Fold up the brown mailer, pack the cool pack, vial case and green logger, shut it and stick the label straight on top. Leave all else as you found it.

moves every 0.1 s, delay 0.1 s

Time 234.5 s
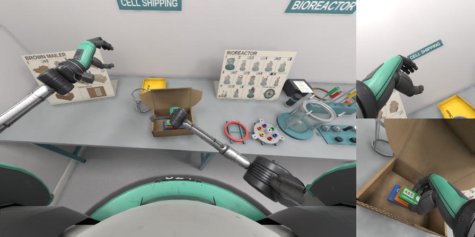C556 R496643341496600504496496600036t515516624i521567625m504567625r488567622l473563609e567597261 L431567373533559574494579439050t515485624i521421625m504420625r488420621l472418609e381562245 E500554

Rt500507499i500497499m500498499
Rt500499500i500499500m500499500r500499500
Ri500501500m500501500r500501500l500501500
Rt500499500i500502500m500502500r500502500l500502500
Rt500499500i500503500m500503500r500503500l500503500
Rt500497500i500503500m500503500r500504500l500504500
Rt500493500i500512500m500512500r500511500l500511500
Rt500496500r500511500l500515500
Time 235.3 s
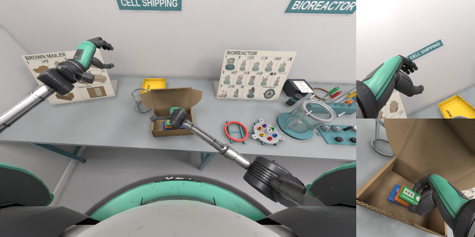C556 R496643341496600504496496600043t515513624i521570626m504570626r487571622l472567609e567597261 L431567373533559574494579439050t515485624i521421625m504420625r488420621l472418609e381562245 E500554

Rt501500500l500514500
Rt500504500
hold
hold
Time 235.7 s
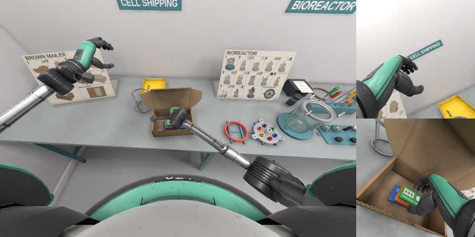C556 R496643341496600504496496600054t515512624i521581626m504581626r487581622l472582609e567597261 L431567373533559574494579439050t515485624i521421625m504420625r488420621l472418609e381562245 E500554

R500496500t500501500
R500490500e504498504
R500477500
R500460500
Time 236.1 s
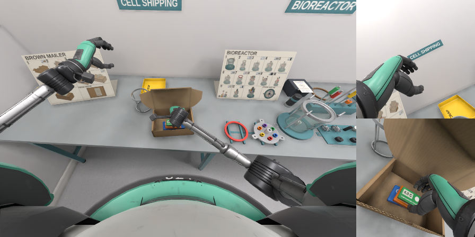C556 R496640341496600504496496600053t515513624i521581626m504581626r487581622l472582609e568597262 L431567373533559574494579439050t515485624i521421625m504420625r488420621l472418609e381562245 E500554

R500461500
R500480500
R500495500
hold
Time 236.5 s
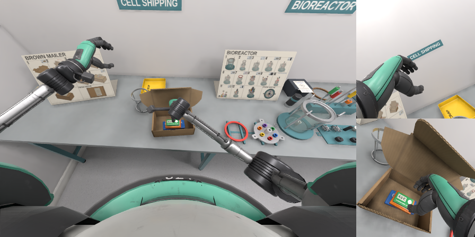C556 R496628341496600504496496600053t515513624i521581626m504581626r487581622l472582609e568596264 L431567373533559574494579439050t515485624i521421625m504420625r488420621l472418609e381562245 E500554

hold
R514496495501499504500t500506500i500494500m500494500r500494500l500495500 L502505496493497499500t500494500i500506500m500506500r500505500l500505500
R528493490503498507500t500511500i500489500m500489500r500488500l500490500 L503511491486493497500t500489500i500511500m500511500r500511500l500511500
R535492487504498509500t500508500i500492500m500492500r500492500l500493500 L504514489483492497500t500491499i500504500m500502500r500506500l500506500
R535491488503498509500t501509499i500496499m500498499r500495499l500495500e543494476 L504515489482492497500t500499500i500501500m500501500r500501500l501500500
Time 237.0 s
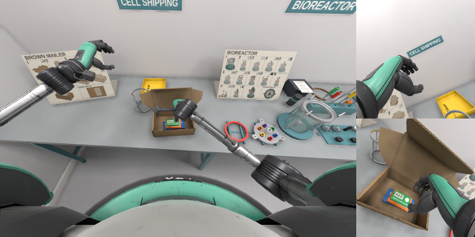C556 R502626339491599506495493600043t515518624i521576626m504576626r487576622l472578609e576596260 L431570371531566569499573431040t515481625i521426626m504426625r488424622l472423609e380557245 E500554

R534490494501498510500t500499500i500497500m500498500r500497500l500499500e541489482 L503515490482492497500t500498500i500503500m500503500r500503500l500502500
R532489502499498511500t500503500i500497500m500496500l500497500 L502515490483492497500t501491498i500508498m500505499
R531489506498499512500t500510498i500493499m500496499 L502516491483492498500t500499500i500503500m500502500r500502500l500501500
R532488507498499512500t500501500i500498500m500498500 L503515491482492498500t500498500i500502500m500501500r500502500l500502500
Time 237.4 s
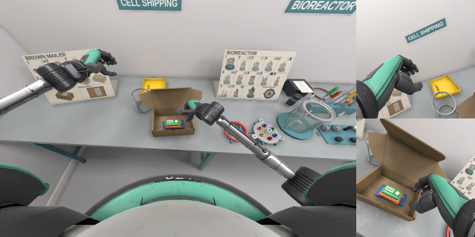C556 R515622337476597508493490599032t515523624i521570625m504571625r487569622l472573609e592592252 L432577366527580553511552416030t515475624i521431625m504430625r488430621l472428609e377550247 E500554

R533488507498499512500t500505499i500496499m500498499 L504515490482492497500t501489497i500506499m500504499
R533488507498499512500t500496501i500502501m500500501 L503515490483492497500t500501500i500500501m500502500
R532488507498499512500 L502515491483492497500i500498500
R531488509498499512500 L503516492484494496500
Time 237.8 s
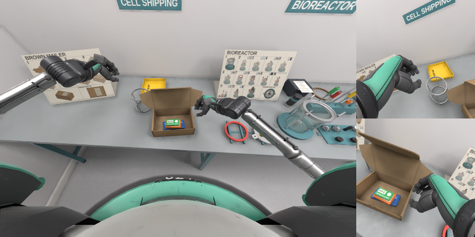C556 R529617339459591505493492599023t515528623i521566625m504568625r487569622l472571609e605585247 L433584361525591534524528407018t516467622i521436625m504433624r488431621l472429609e379552251 E500554

R525487515497500511500i500501500 L506514496489500491500
R517485522496500510500 L509513500495506486500t500501501
R510484527496500509500 L510512501497509484500
R506484530496500509500 L510513501498509483500
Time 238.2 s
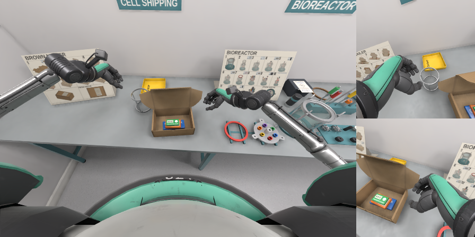C556 R539611345444583501493495600028t515526624i521568626m504568626r487569622l472571609e611578248 L436591359536591519527509404028t515475624i521432625m504432625r488432621l472429609e380554253 E500554

R505484531496500509500 L510512502498508483500
R505483531496500509500 L511513502498508483500
R505483531496500508500 L511513501498509483500
R505485528496500507500 L510511501498508484500
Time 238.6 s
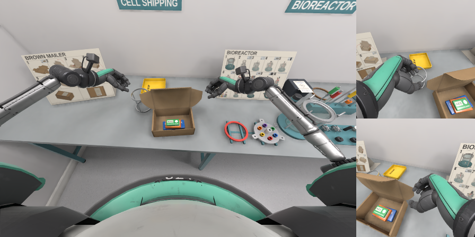C556 R541604358433574495493500600028t515526624i521568625m504568626r487569622l472571609e607578258 L442596359560580509515500401028t515475625i521432625m504432625r488432621l472429609e381557253 E500554

R503491517497500505500 L506506501499505490500
R501496506
L500499499500500499500
L500499499
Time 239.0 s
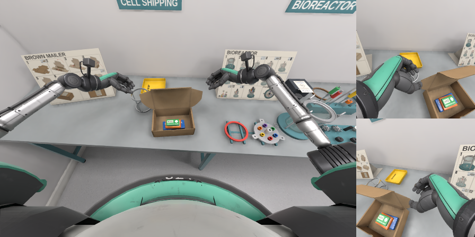C556 R542599366428569492492504600028t515526624i521568625m504568626r487569622l472571609e603577265 L445599359572570503507497400028t515475625i521432625m504432625r488432621l472429609e384561253 E500554

hold
R499502500 L502501500
R492509500 L509508501
R484516499 L516515501499500500500
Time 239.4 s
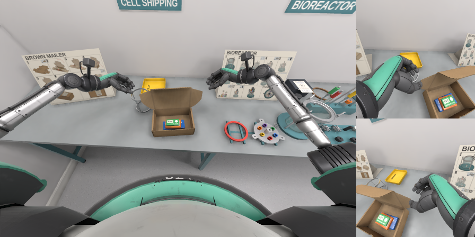C556 R542599366428569492492504600028t515526624i521568625m504568626r487569622l472571609e603578265 L445599359572569503507497400028t515475625i521432625m504432625r488432621l472429609e384561254 E500554

R481518499 L519519501
R481518499499500500500 L519519502
R480518498 L519518502499499500500
R481517499 L518517501
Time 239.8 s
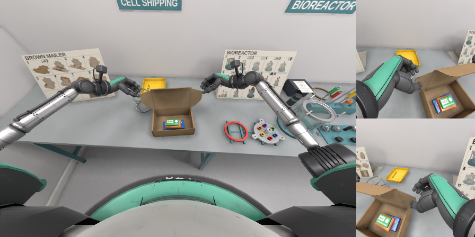C556 R535607366428569491492504600028t515526624i521568625m504568626r487569622l472571609e599581265 L452606360572569502507496400028t515475625i521432625m504432625r488432621l472429609e387566256 E500554

R489511499 L511511500
L504504500
hold
hold
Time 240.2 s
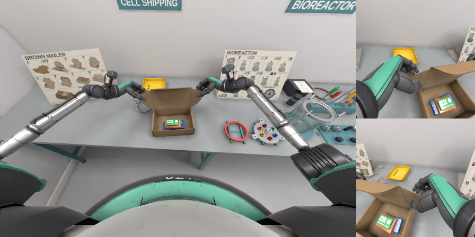C556 R529611365428569491492505600028t515526624i521568625m504568626r487569622l472571609e596583266 L457611360572569502508495400028t515475625i521432625m504432625r488432621l472429609e390569258 E500554

hold
R500500500
Rt500504500i500495500m500494500r500494500l500495500 Lt500494500i500504500m500505500r500505500l500505500
hold
Rt500504500i500494500m500494500r500494499l500495500 Lt500494500r500505500l500505500
Rt500504500i500494500m500494500r500494499l500494500 Lt500495500i500504500m500505500r500505500l500506500
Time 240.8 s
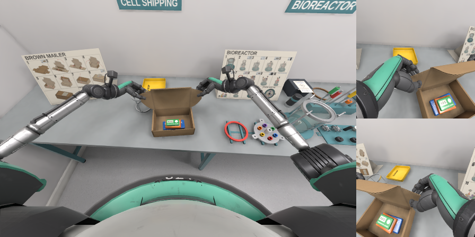C556 R530611365428569491492505600020t515529624i521564626m504563626r487563622l472567610e596583266 L457611360572569502508495400019t515470625i521435625m504436625r488436621l472434610e390569258 E500554

Ri500494500m500494500r500494500l500494500 Lt500495500i500504500m500505500r500505500l500506500
Rt500503500i500494500m500494500l500494500 Lt500495500i500504500m500505500r500505500l501506500
Rt500504500i500494499m500494499r500495500l500494500 Lt500495500i500504500m500505500r500505500l501506500
Ri500494499m500494499r500494500l500494500 Lt500495500i500504500m500505500r500505500l500506500
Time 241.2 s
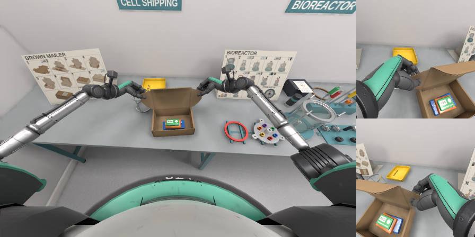C556 R529611365428569491492505600010t516532624i521557626m504557626r487557622l472560610e596583266 L457611360572569502508495400009t515464625i521439625m504442625r488441622l472440610e390569258 E500554

Rt499504500i500494500m500495500l500494500 Lt500495500i500504500m500505500r500505500l500506500
Rt499504500r500496500 Lt500495500i500504500m500505500r500505500
Rt500504500i500500499 Lt500499499i500504500m500502500
Rt500501500i500497499r500497500l501497500 Li500505500m500500499r500501500
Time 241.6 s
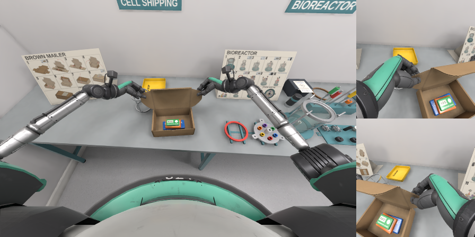C556 R530611365428569491492505600001t515536625i521552626m504551626r487551622l472554610e596583266 L457611360572569502508495400001t515461625i521444625m504446626r488447622l472447610e390569258 E500554

Rt501506498i500495498m500498499r500496500l501495500 Li500505500
Rt501511496i499491498m500496498 Lt500493498i500501499m500502499r500501499l500503500
Rt501514495i499491497 Lt500487496i500502498m501504499
Rt501514495r501497498 Lt501482494i499505497m501505499r500502499
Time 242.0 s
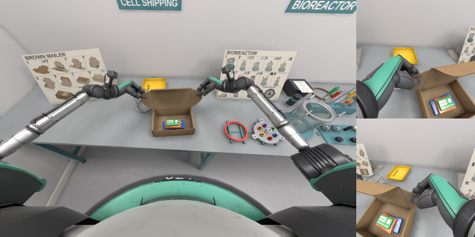C556 R530611365428569491492505600000t515537624i521551626m504551625r487549622l473549610e596583266 L457611360572569502508495400000t515461625i521446626m504447625r488448622l472449610e390569258 E500554

Rt501515495i499491496m500495498r501497498 Li499507497
Lm500506498
Rm500496498r500498499 Lt501485495
Lm500506497
hold
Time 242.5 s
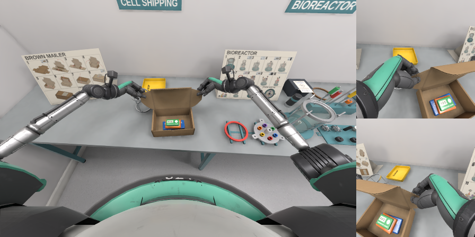C556 R529611365428569491492505600000t515537624i521551626m504550625r487548622l473549610e596583266 L457611360572569502508495400000t515459625i521446625m504447626r487448622l472450610e390569258 E500554

R500500498500504499500t502521492i499488495m501495497 L500500498500496500500t502479491i499510496m501507496r500503499
R500500494500511499500t502522491i499487495m501494497r501497499 L500500494500489501500t502477490i499511495m501508496
R500499490500516499500t502523491i499486495 L501499491500484501500
R499499488500518499500t502522491 L501499490501482501500r501504499
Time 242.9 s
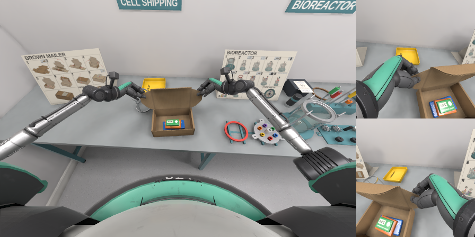C556 R530611364428570499503505600000t515538624i521551626m504550625r487548622l473549610e598583263 L458611359571570510518495402000t516459624i520446625m504447625r487448622l472450610e389569256 E500554

R498500489501519499500r501496498 L502499490501482501500
R497500489501518500500 L503499490501482501500
R496500488501518500500i497488495 L504499489501481500500r501505498e512521484
R495500486501518500500 L505500488501481500500
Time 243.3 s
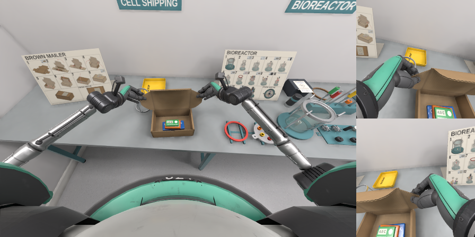C556 R529611360431570519530503595000t515537624i523550626m504550625r487549622l473549610e597588254 L458611355564571529543497410000t515459624i520446625m504447625r487447622l472450610e390575249 E500554

R494500484501519500500e478519477 L507500487502482500500
R492501483501519500500 L509501485502482500500
R489502483501518500500 L514501484502481500500
R484503483501518500500 L519501485501481500500
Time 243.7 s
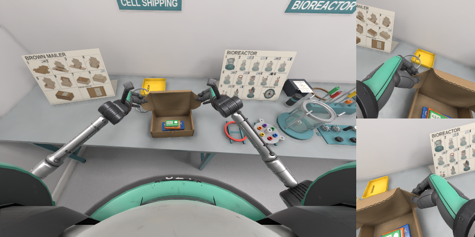C556 R528611355440570539555500584000t515538624i522550626m504550625r487549622l473549610e588596245 L460611350554570547565500424000t515459624i520446625m505447625r488448622l472450610e397584242 E500554

R478503486501516500500 L523501490500484499500
R472502492500513501500i498485494r500498499 L527501497500488499500
R474504493501508501500 L525503497502493499500t501479491i500514495m500508496e526513505
R481508489504502501500 L520507491504499499500t498480491i501514495
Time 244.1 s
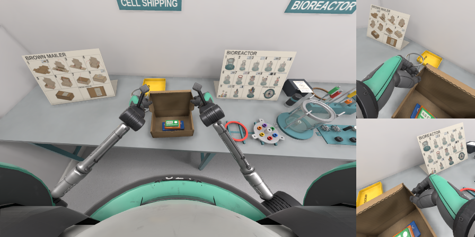C556 R521611351451569553573499568000t519538624i522555627m504549625r488545620l473549610e572603238 L467610347541569559581502442000t519458624i519441626m504446626r488452620l472450610e412595241 E500554

R486511484505498501500 L515511485505502499500t498478490m500509496
R489514482506496501500e507499479 L513514483505504499500
R490516482506496502500e509498479 L512515484506504499500
R491518483505496502500 L511518485506504499500
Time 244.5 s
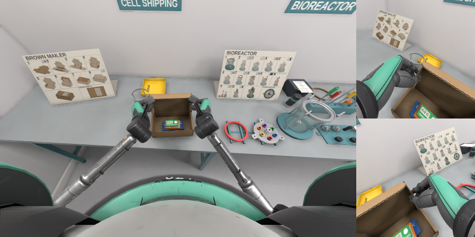C556 R521613345453563562575492565000t521538624i524557627m504549625r488545620l473549610e570603231 L469613342538564567583509445000t520455623i521437627m503445626r488452620l472450610e414597236 E500554

R492520485505496502500 L509519486505505499500
R493521486505495501500 L508521487504505499500
R494523487504495501500 L507522488504505499500
R495524489504496501500 L505523490504505499500
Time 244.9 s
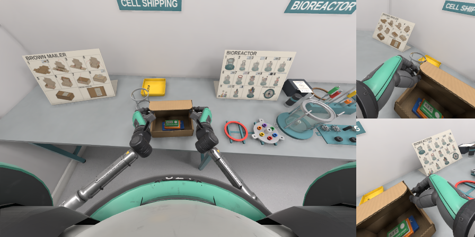C556 R521618339452555568575485565000t520538624i524557627m504550625r488545620l473549610e572602221 L469618336538556574583515446000t520456623i522436627m503445626r488452620l472450610e413596227 E500554

R498524491504495500500 L503523491504505500500
R502522493503494500500 L499521493503506500500
R504518496501495500500e511496496 L499517496501506500500
Ri495481493m500496498 L500511499
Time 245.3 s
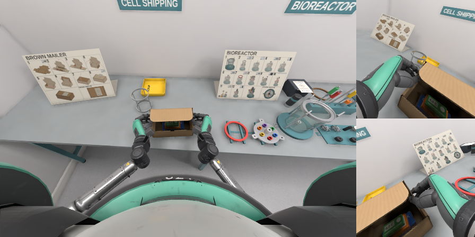C556 R522625335449549571572480566002t521535625i524556627m504548624r488545620l473549610e573600213 L469625331541549577580520444000t520457624i522438627m503446626r488452620l472450610e411594221 E500554

R502507501498497499500
R502506501m500499499 Lm501507497
Ri499485494
R502507500499499500500 L501507501499503500500
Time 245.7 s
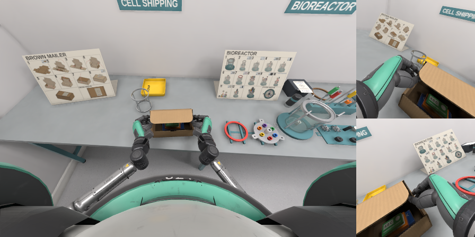C556 R522626335448549570572480567000t521535625i520554626m504548624r488545620l473549610e574600213 L468625331541549576580520444000t520457624i522438627m503446626r488452620l472450610e410594221 E500554

R501510498500499500500t495525490 L500510499500503501500
R500513496501499500500 L499513498501503501500
R500514495501500500500 L499514498501503500500
R500511496501500500500t494524490i500482493m500496498 L499512499
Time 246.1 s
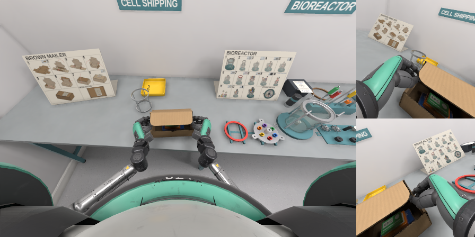C556 R521628333449547572572478566000t521537624i520556627m504549625r488545620l473549610e572600212 L468627330542547577579522443000t520458624i522438627m503447626r488452620l472450610e410594221 E500554

R500508498
L499506501
Rt493523490m501496499
hold
R501502500498498499500t496512496i499491497m500498499
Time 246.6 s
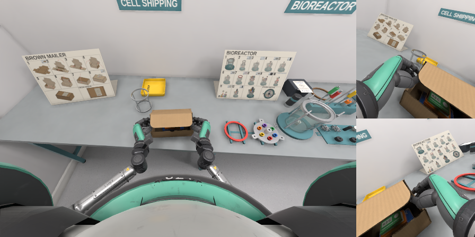C556 R521629333450546573573478564000t521537624i521556627m503549625r488545620l473549610e570600210 L468629330543546578579523443000t521458624i522438627m503447626r488452620l472450610e410593220 E500554

R501497499496498499500t500501500i499500500m500500499
R502492499496498500500t500499500i500501500m500501500r500501500l500501500
R502489499496498500500t500500499i500502500m500503500r500502500l500502500
R510484493496499500500t500501499i500503500m499504500r500503500l500503500
